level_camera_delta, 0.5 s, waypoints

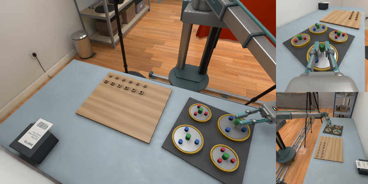R 364 556 321, -96 26 -10, -10 0 100, 17. Base. Camera 633, -5 75 66, 100 7 0

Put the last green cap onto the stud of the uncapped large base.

R500515500500500500483 B500500500
